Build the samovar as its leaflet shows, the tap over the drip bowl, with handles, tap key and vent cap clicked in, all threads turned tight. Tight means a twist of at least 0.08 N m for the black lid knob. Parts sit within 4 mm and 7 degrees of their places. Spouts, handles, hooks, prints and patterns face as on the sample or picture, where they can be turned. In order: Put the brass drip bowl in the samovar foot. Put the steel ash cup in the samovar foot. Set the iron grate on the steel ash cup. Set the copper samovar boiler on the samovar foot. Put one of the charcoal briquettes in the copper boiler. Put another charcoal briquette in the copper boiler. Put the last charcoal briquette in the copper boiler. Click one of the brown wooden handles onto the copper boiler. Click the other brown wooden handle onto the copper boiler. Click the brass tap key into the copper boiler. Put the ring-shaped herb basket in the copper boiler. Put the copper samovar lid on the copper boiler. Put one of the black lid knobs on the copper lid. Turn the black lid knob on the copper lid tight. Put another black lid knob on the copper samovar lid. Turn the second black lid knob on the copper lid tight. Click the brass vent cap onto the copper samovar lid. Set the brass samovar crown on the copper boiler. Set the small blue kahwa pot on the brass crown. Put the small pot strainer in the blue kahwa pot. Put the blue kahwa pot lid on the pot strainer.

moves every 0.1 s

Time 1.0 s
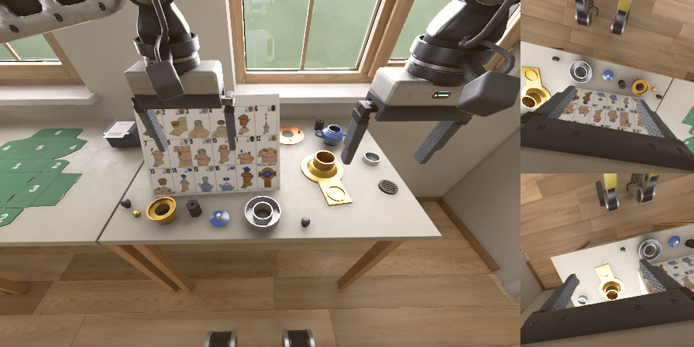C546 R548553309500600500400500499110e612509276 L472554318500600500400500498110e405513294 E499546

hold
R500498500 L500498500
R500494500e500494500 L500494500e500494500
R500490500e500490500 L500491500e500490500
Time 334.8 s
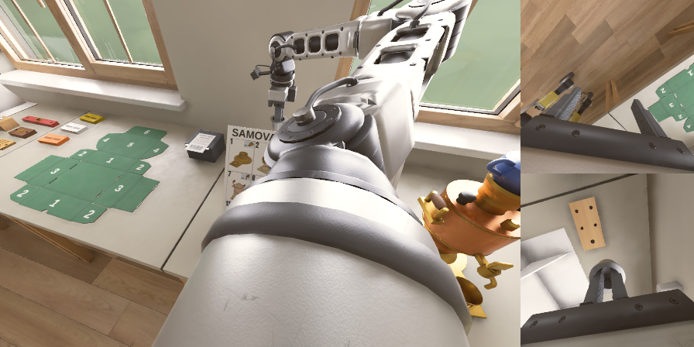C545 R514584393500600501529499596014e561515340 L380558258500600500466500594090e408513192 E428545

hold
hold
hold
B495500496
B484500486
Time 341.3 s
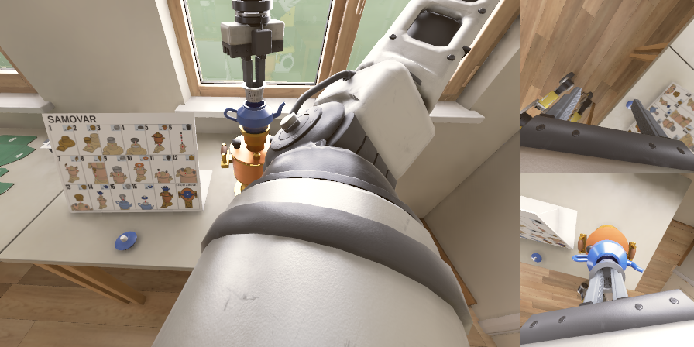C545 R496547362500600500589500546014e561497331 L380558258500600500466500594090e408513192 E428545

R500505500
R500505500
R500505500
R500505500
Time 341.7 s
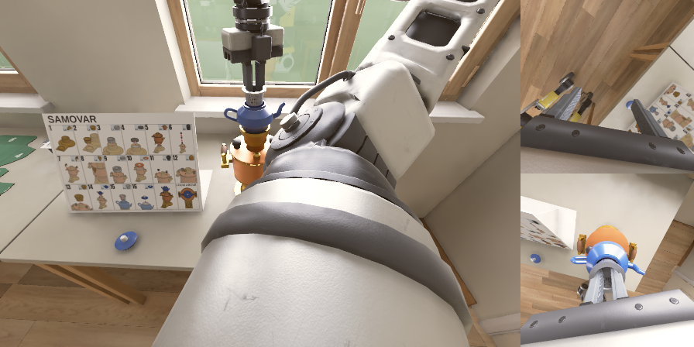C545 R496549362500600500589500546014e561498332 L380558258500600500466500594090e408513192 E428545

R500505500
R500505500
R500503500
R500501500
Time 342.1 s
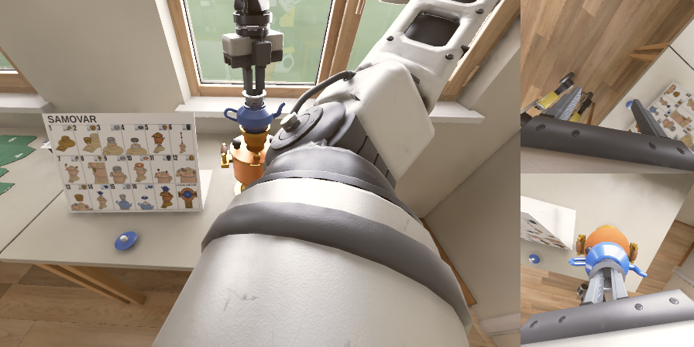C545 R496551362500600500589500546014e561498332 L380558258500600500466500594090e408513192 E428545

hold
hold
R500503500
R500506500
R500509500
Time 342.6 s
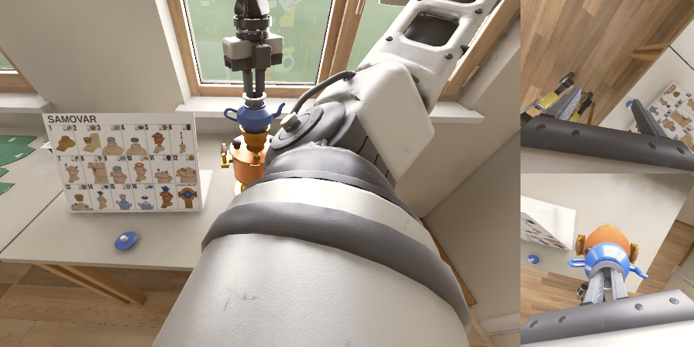C545 R496553362500600500589500546014e561498332 L380558258500600500466500594090e408513192 E428545

R500510500
R500508500
R500506500
hold
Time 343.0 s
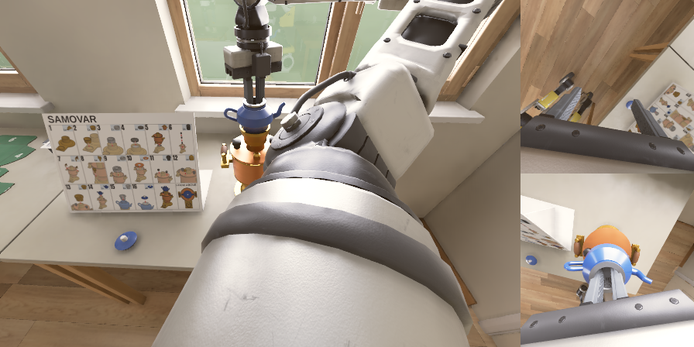C545 R496556362500600500589500546014e561499332 L380558258500600500466500594090e408513192 E428545

hold
hold
R500500500500500500493
R500500500500500500493
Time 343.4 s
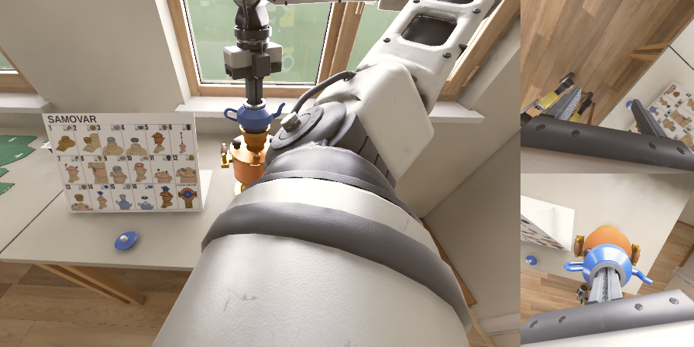C545 R495556362500600500589500546005e561499332 L380558258500600500466500594090e408513192 E428545

R500500500500500500495
hold
hold
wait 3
R500495500
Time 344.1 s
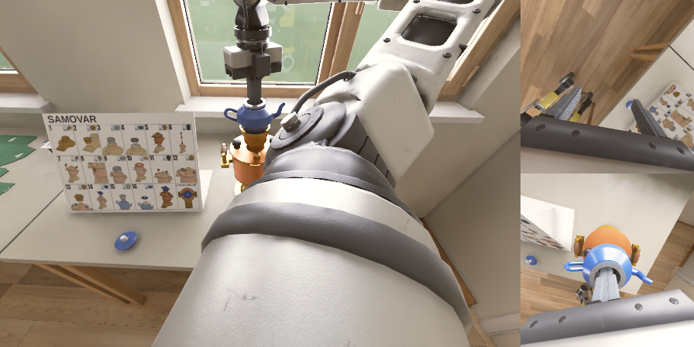C545 R495556362500600500589500546000e561499332 L380558258500600500466500594090e408513192 E428545

R500489500
R498479499
R496473497500498500500
R488476493500495500500
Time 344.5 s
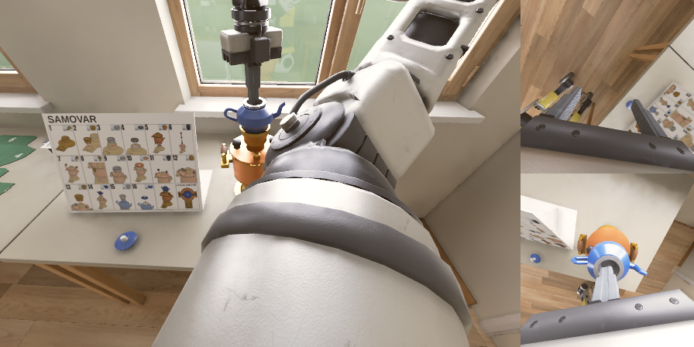C545 R495550362500600500588500547000e560497332 L380558258500600500466500594090e408513192 E428545

R479484487500491500500
R467494480500486500500
R459503475500483500500
R455515473500481500500
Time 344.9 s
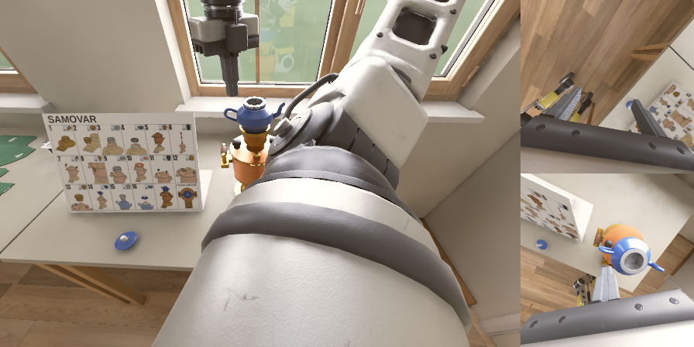C545 R482544353500600501577499563000e552498339 L380558258500600500466500594090e408513192 E428545

R456526474500481500500
R460535477500483500500
R465540479499485501500
R470539482499488501500
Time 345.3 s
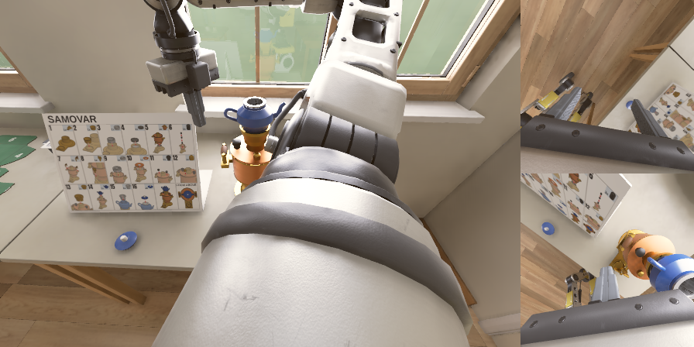C545 R465558343501600501559499581000e536502349 L380558258500600500466500594090e408513192 E428545

R474536485500489501500
R479530488500491501500
R484524491500493501500
R489516494500496501500
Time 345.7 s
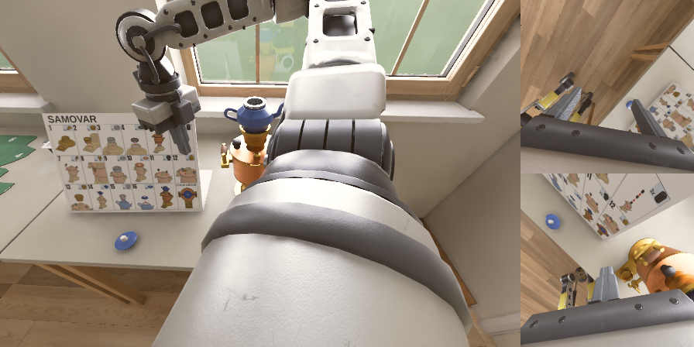C545 R455571338501600500547499588000e524500351 L380558258500600500466500594090e408513192 E428545

R493510497500498501500
R497504499
R500501500500499500500
hold
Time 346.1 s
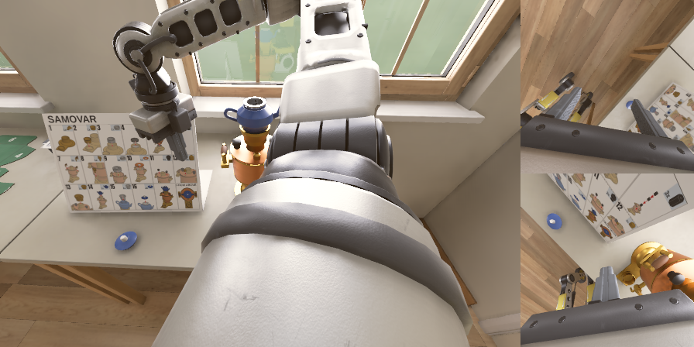C545 R454574337500600500545500589000e522499351 L380558258500600500466500594090e408513192 E428545

hold
B501500500
B507500500
B517500500
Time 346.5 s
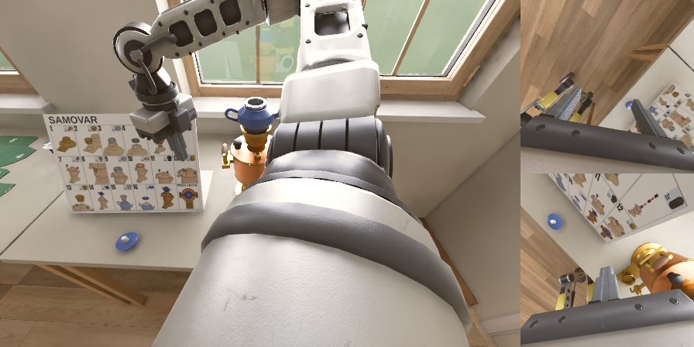C544 R453573337500600500545500589000e522499351 L380558258500600500466500594090e408513192 E428545

R498501500 B523500500
B518500500
hold
hold
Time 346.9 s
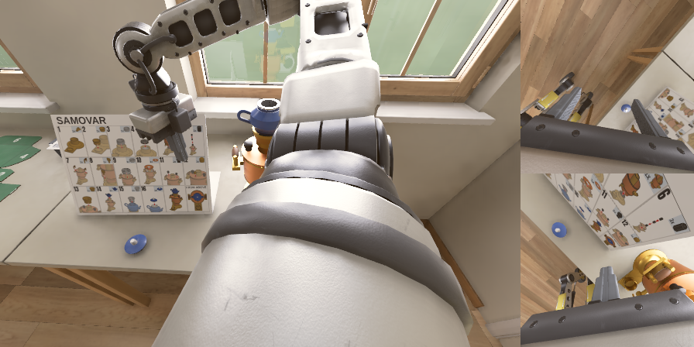C545 R454574337500600500545500589000e521499351 L380558258500600500466500594090e408513192 E428545

hold
hold
hold
hold
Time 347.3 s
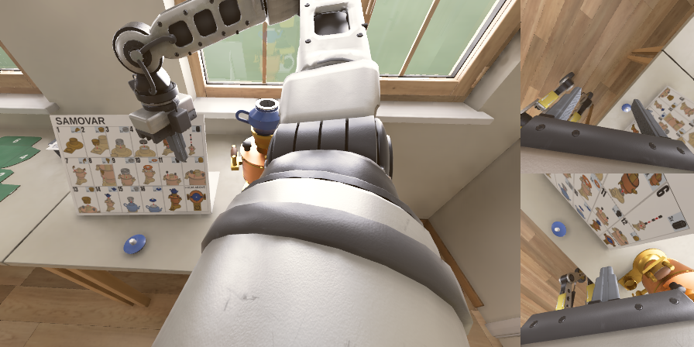C545 R453574337500600500545500589000e521499351 L380558258500600500466500594090e408513192 E428545

hold
hold
R501500501500501500500
R502499502
R504498503500502500500
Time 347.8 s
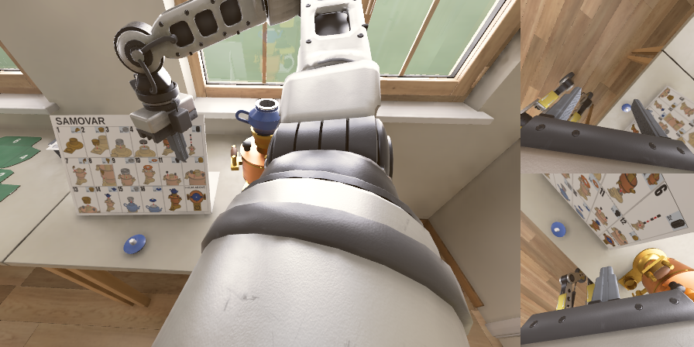C545 R454574337500600500546500589000e522500351 L380558258500600500466500594090e408513192 E428545

R505498504500503501500
R506498505500504501500e509501499
R506498505500504500500e509500499
R507497505499504500500e510501499
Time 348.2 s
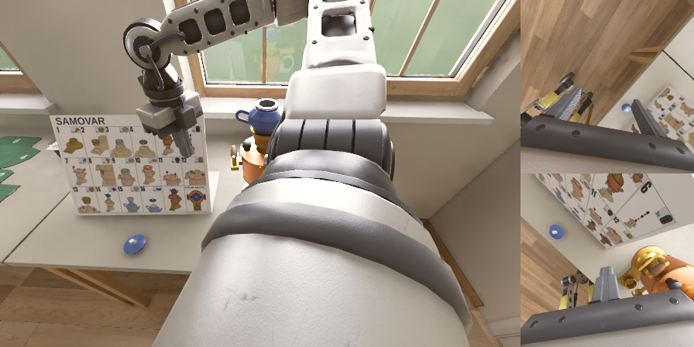C545 R456573339499600500550500586000e526501351 L380558258500600500466500594090e408513192 E428545

R508498505499505501500e513504499
R509498505499505501500
R509498504499506501500
R509498503498506501500
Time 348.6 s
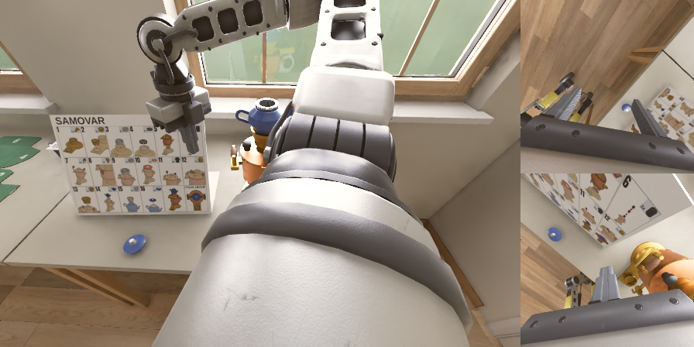C545 R460572341498600499556502583000e532503351 L380558258500600500466500594090e408513192 E428545

R509499502497505501500e514510500
R509500501497505501500e514513501
R508501500497505501500e513514501
R507502498497505501500e512514501
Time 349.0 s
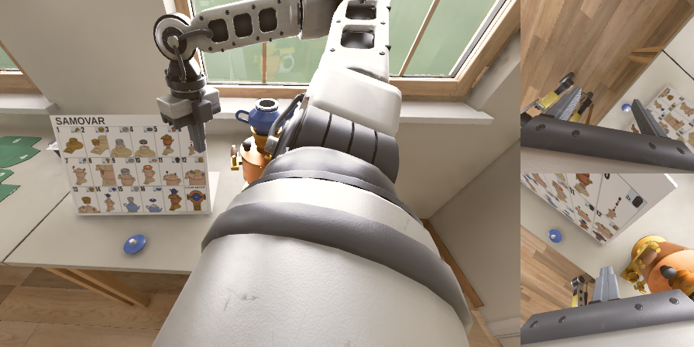C545 R464571342495600494563508577000e538508351 L380558258500600500466500594090e408513192 E428545

R506503496496505501500e510515501
R505502494496504501500e509518502
R503502493496503501500e507520503
R502503491496502501500e504517502
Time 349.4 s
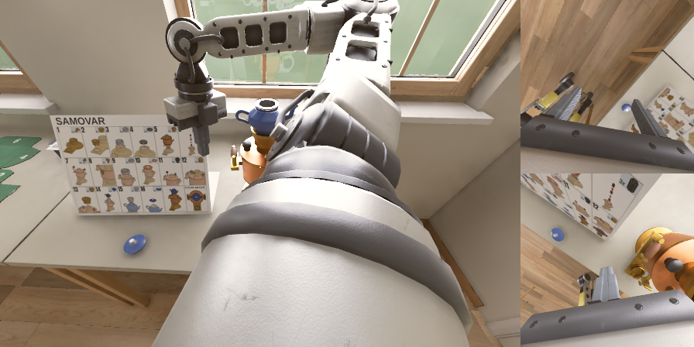C545 R466573339493599489568513572000e542516352 L380558258500600500466500594090e408513192 E428545

R500503490495501501500e502516502
R499502489496500500500e499519504
R498501488497499500500e497519505
R497501487497498501500e495517504
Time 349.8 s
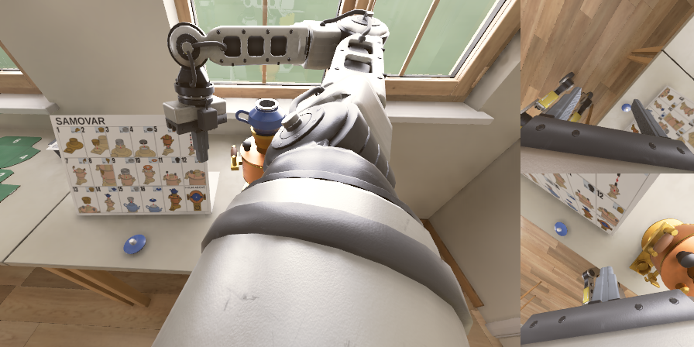C545 R466574334492598483568518571000e541523353 L380558258500600500466500594090e408513192 E428545

R496500487497498501500e494512503
R495499488498498500500e491511505
R495499488499497499500e489510506
R495498488500496500500e488508505
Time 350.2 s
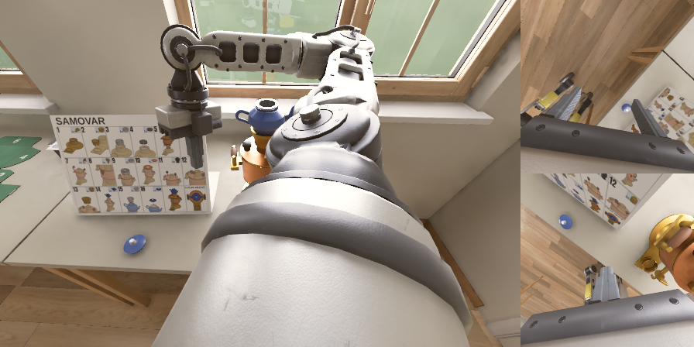C545 R464573329492598479565520573000e538528355 L380558258500600500466500594090e408513192 E428545

R495497489500496500500e489506504
R496496490501496499500
R496496491502496499500
R496496492503497499500
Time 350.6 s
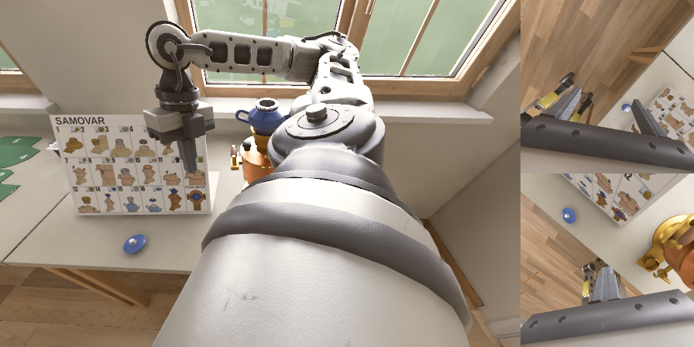C545 R462572325495598481561519577000e533530356 L380558258500600500466500594090e408513192 E428545

R497495494503497499500e488501503
R498495495504497499500e490494502 Le501499500
R498495496504497499500e490492501
R498494497505497499500e490491502 Le501500500
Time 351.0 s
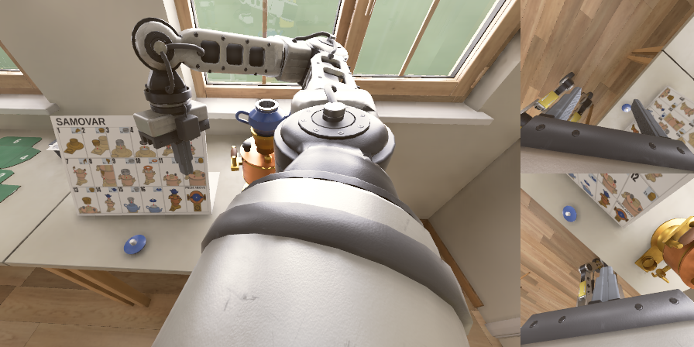C545 R461571322497599485558514581000e528530357 L380559258500600500466500594090e408513192 E428545

R499494498505497499500e491492501
R500494499505498499500e494494501
R500495499504498499500e494492500
R500496500504499499500e495492500
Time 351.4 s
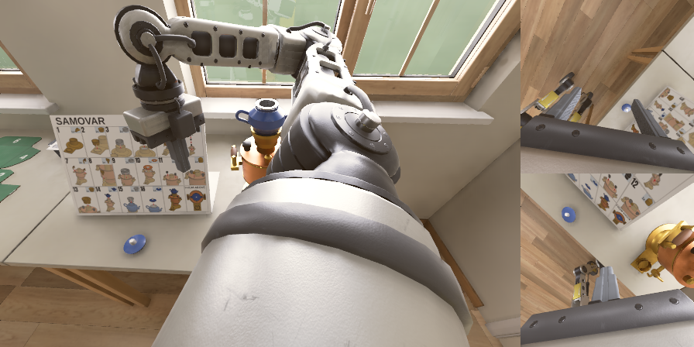C545 R460568322499600492555507583000e524526358 L380558258500600500466500594090e408512192 E428545

R500495501504499499500
R501496501504499499500
R501497501
R500498501502500500500
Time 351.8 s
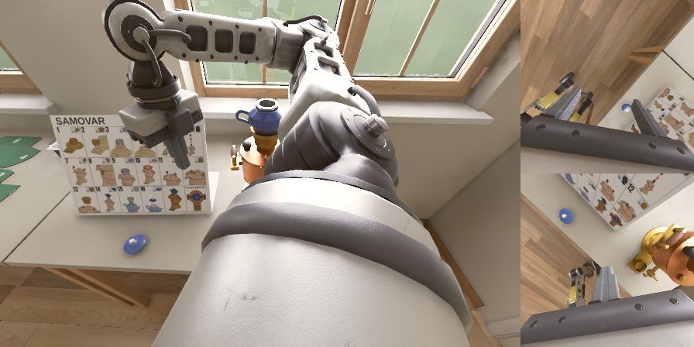C545 R461566322500600498554502584000e523524358 L380558258500600500466500594090e408512192 E428545

R500498501502500500500
R500498500502500500500e498494499
R500499500
hold
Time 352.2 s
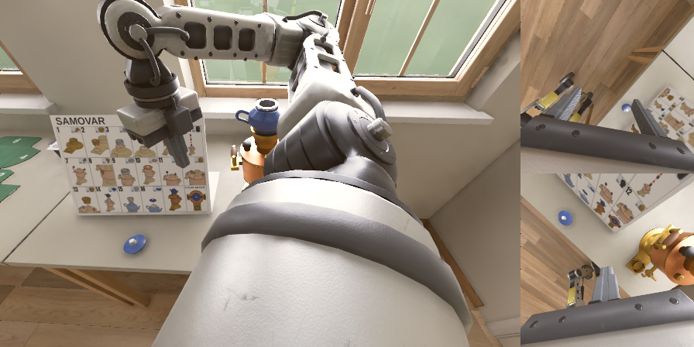C544 R461565322500600500554500584000e522523358 L380558258500600500466500594090e408512192 E428545

hold
hold
R497503499500498500510
R492507498500495500500
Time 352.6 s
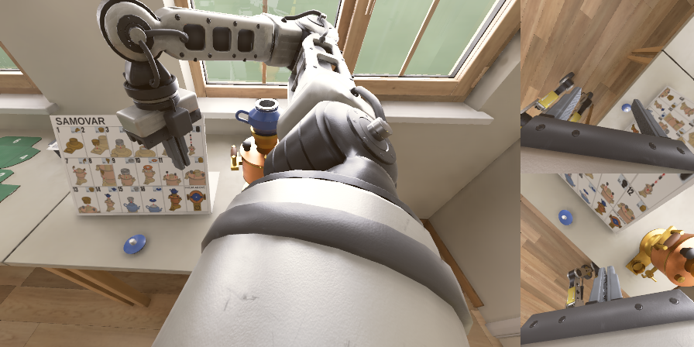C545 R460566322500600500552500585010e522523358 L380558258500600500466500594090e408512192 E428545

R485513497500491500500
R478520495500487500510
R471529494500482500500
R466535492500479500511
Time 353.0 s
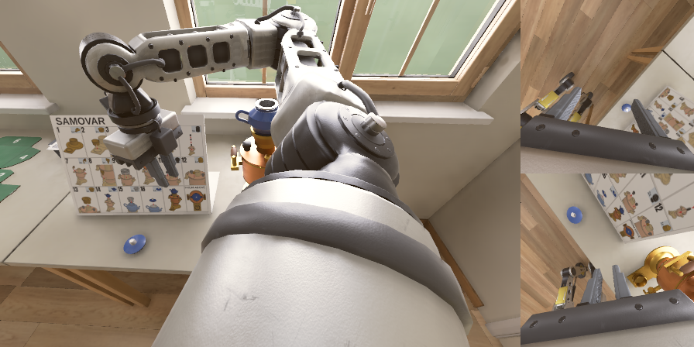C545 R449576320500600500532500595031e512521358 L380558258500600500466500594090e408512192 E428545

R463539491500477500500
R462541491500476501503e457500493
R461542491500476501500e455505490
R461542492500476501500e456510488
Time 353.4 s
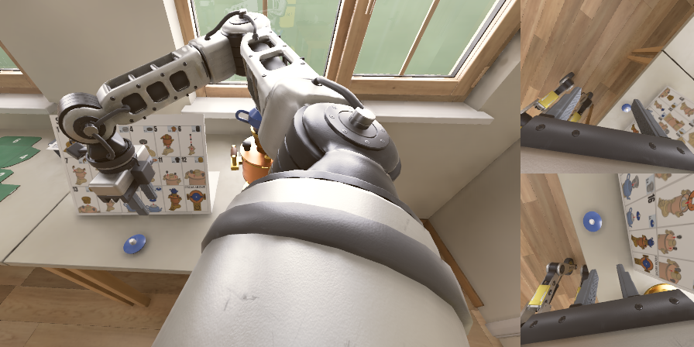C545 R433594316501600500497500600034e493522355 L380558258500600500466500594090e408512192 E428545

R462542491499476501500
R463540492500477501500
R467536493500480501500
R472532494500483501500
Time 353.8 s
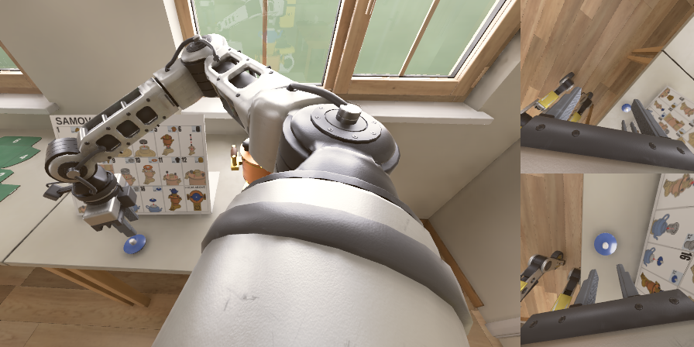C545 R418611313501600500466500594034e476529349 L380558258500600500466500594090e408512192 E428545

R479526495500487500500
R485521496500491500500
R491514498500495501500
R495509499500497501500
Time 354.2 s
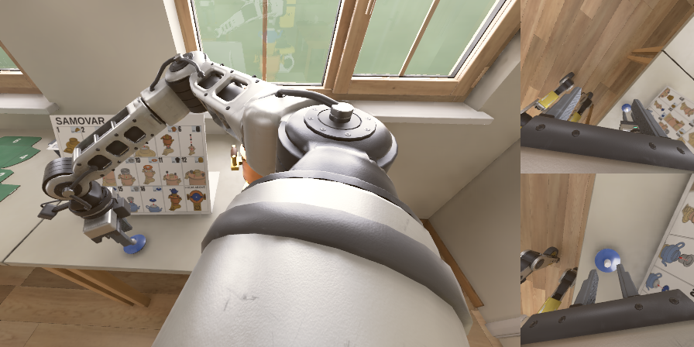C545 R412619311500600500455500589034e469534344 L380558258500600500466500594090e408512192 E428545

R498504500
hold
hold
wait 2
R500504500
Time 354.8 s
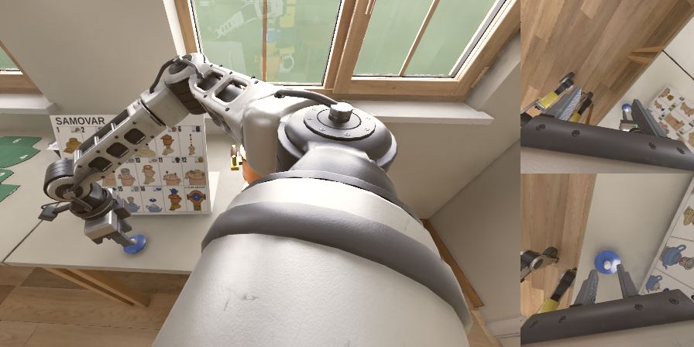C545 R412620311500600500454500589034e469535343 L380558258500600500466500594090e408512192 E428545

R500509500
R500515500
R500516500
R500513500
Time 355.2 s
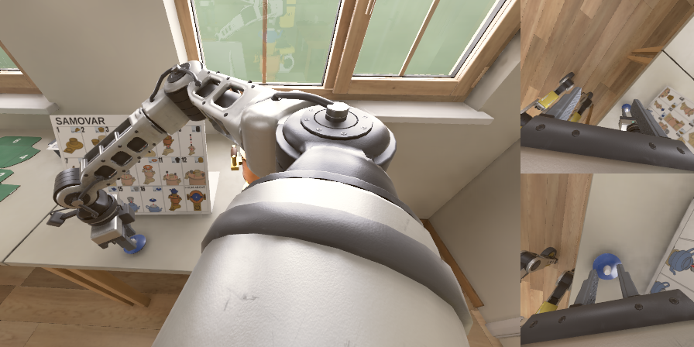C545 R412625311500600500454500589034e468538342 L380558258500600500466500594090e408512192 E428545

R500509500
R500505500
hold
hold
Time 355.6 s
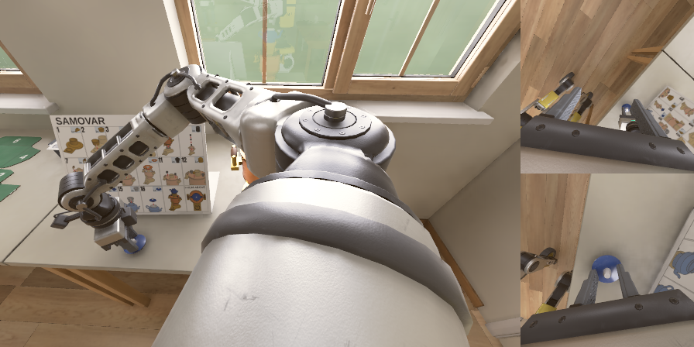C545 R412628311500600500454500589034e468539342 L380558258500600500466500594090e408512192 E428545

R500499500500500500466
hold
hold
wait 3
R501495500
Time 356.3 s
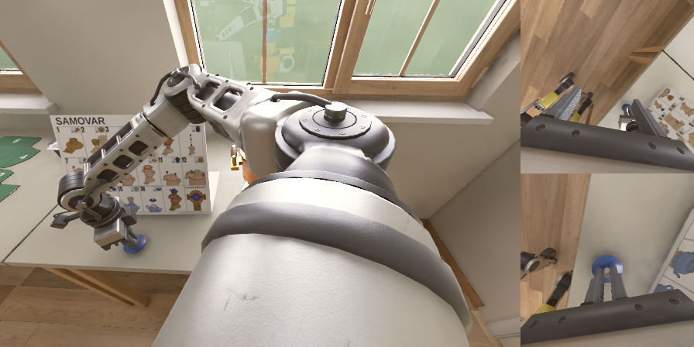C545 R412627311500600500454500589013e468539342 L380558258500600500466500594090e408512192 E428545

R502488500500501500500
R507477499500505500500e506484506
R514468499500509500500
R526462498500516500500
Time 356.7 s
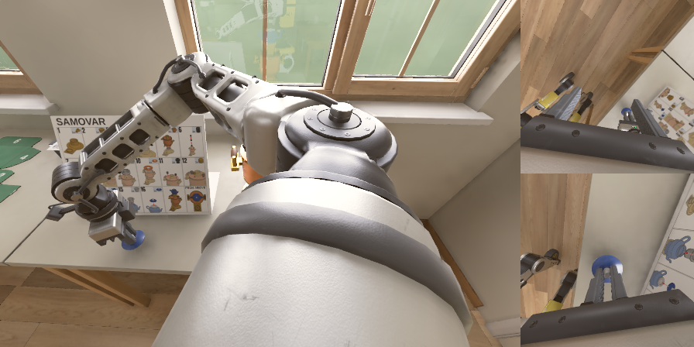C544 R415619311500600500460500592013e471533345 L380559258500600500466500594090e408513192 E428545

R537460498500523500500
R543458499500527500500
R545457500500529499500
R545458503499530499500
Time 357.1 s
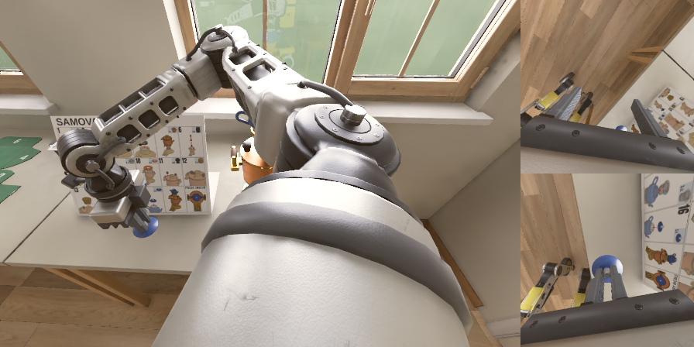C545 R430603310499600500492500600013e487525353 L380559258500600500466500594090e408513192 E428545

R544460505499530499500
R543462507500530499500
R542464509500531499500
R541465512500531499500
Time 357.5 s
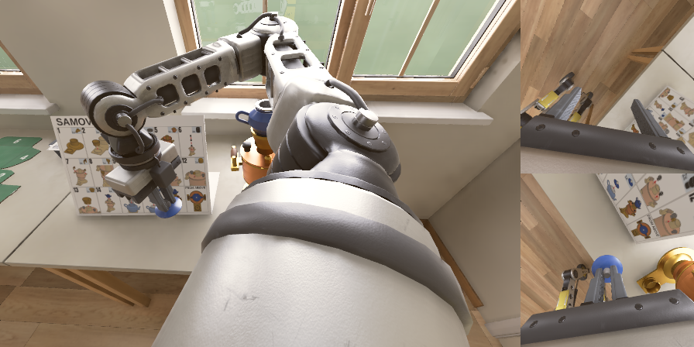C545 R451584313499600500541501591013e508523358 L380559258500600500466500594090e408513192 E428545

R540465514500530499500
R538465517499530499500
R537465519499531499500
R536465521500531499500
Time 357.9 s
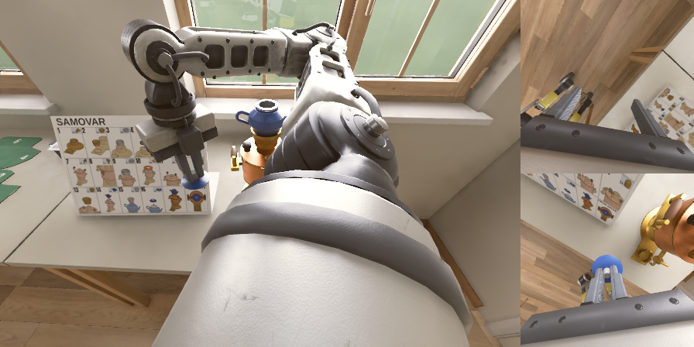C545 R466571319499600499573501568013e529528357 L380559258500600500466500594090e408513192 E428545

R534467522500529498500
R524476517500520498500
R513486510500512499500e507508496
R507491507500508500500
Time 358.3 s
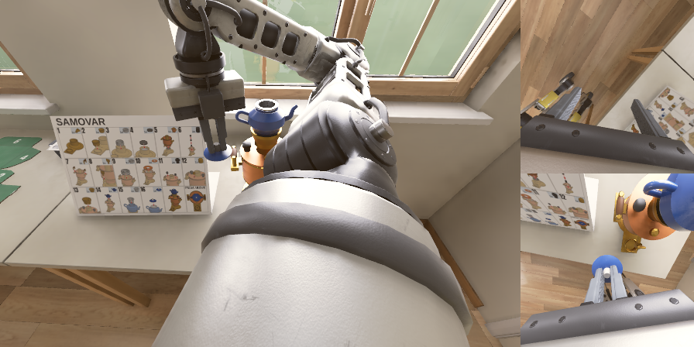C544 R478558327500600500593500537013e538532355 L380558258500600500466500594090e408512192 E428545

R506492507500507500500
R507492507500506500500
R507493506499507500500e509495496 Le500499500
R507492506499507500500e512490495 Le500499500
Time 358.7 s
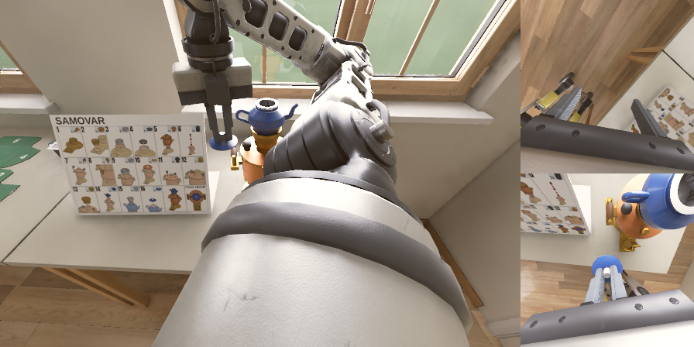C545 R481555330499600500596501527013e541533353 L380558258500600500466500594090e408512192 E428545

R507492506500507499500e512489495 Le500499500
R508491507501507500500e512490495 Le500500500
R511487512500511500500e516489491
R515482517500516500500e522483487
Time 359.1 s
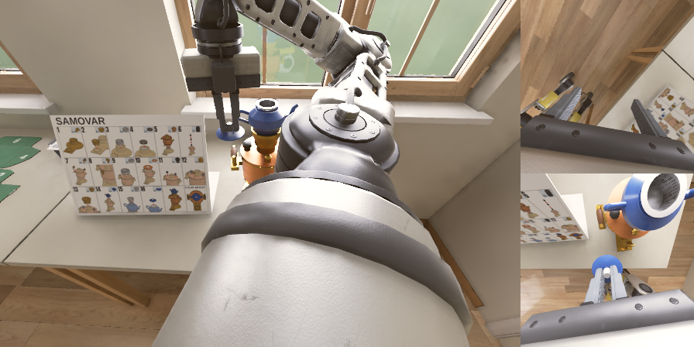C545 R484552332500600500598500518013e547528351 L380558258500600500466500594090e408512192 E428545

R518479520500518500500e524481485
R521479525500522500500e525481482
R524480532500526500500e529476476
R524486534500527499500e528472473
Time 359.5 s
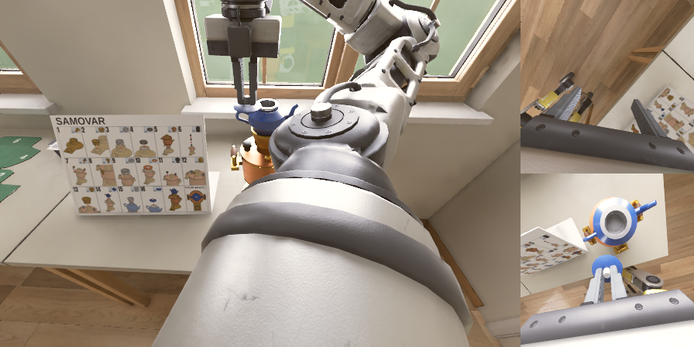C545 R494542344499600499598500481013e559519342 L380558258500600500466500594090e408512192 E428545

R521493533501525499500e523472473
R516501528501521500500e516476477
R513507523501516500500e511480481
R509509516500511500500e506485487
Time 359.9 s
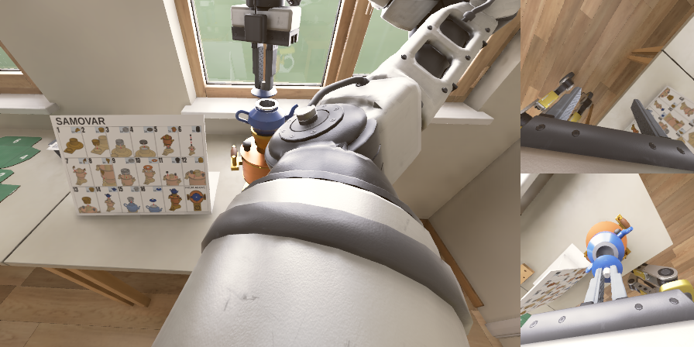C545 R502541357500600500587500451013e566509333 L380558258500600500466500594090e408512192 E428545

R505508510500506500500e503490491
R502505504500503500500e502495495
hold
R500500500
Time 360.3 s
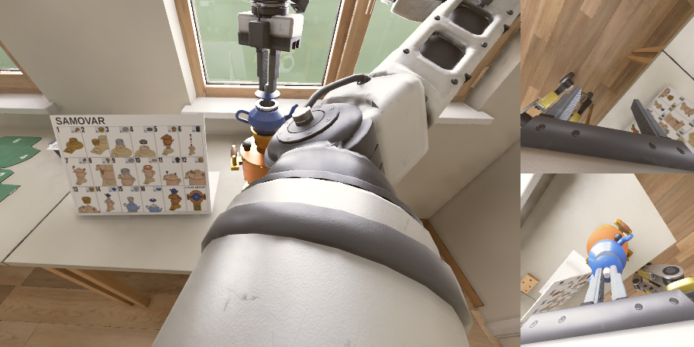C545 R503544359500600499584500446013e567506330 L380558258500600500466500594090e408512192 E428545

hold
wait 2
R500501500501500500500
R499503500
R499505500501500499500
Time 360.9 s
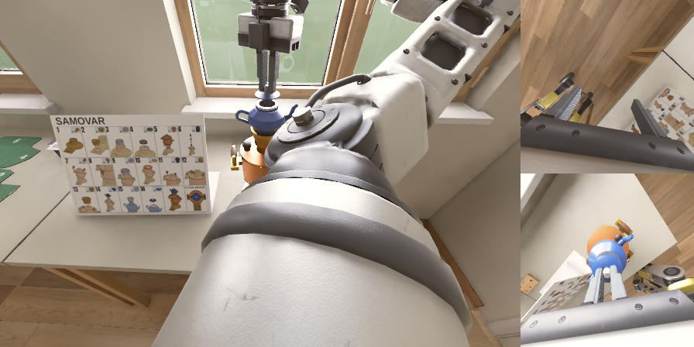C545 R503544359500600500584500446013e567506330 L380558258500600500466500594090e408512192 E428545

R499505500
R500505500
R500505500501500500500
R500505500
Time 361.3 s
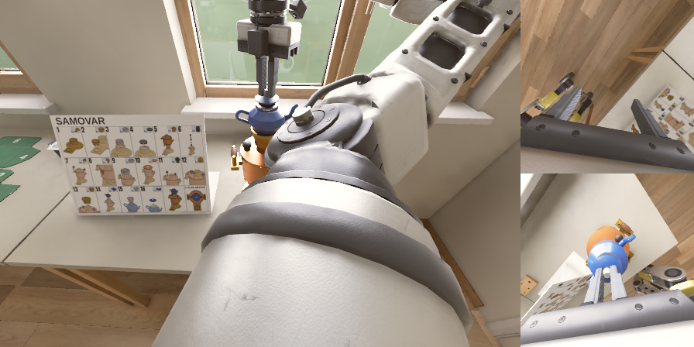C545 R503547359501600501584500446013e567506330 L380558258500600500466500594090e408512192 E428545

R500505500
R500505500
R500504500
R500503500
